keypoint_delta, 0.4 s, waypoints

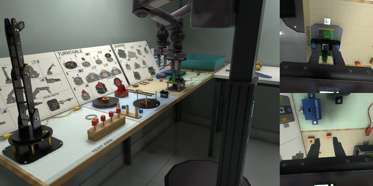R 154 273 1518, 0 100 0, 85 0 -52, 33. L 218 276 1296, 0 100 0, -83 0 55, 29. Base. Camera 387, 0 30 95, 100 1 0

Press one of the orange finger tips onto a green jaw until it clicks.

R493545475503500495497499502 L437482451502500500502499500 B500500500
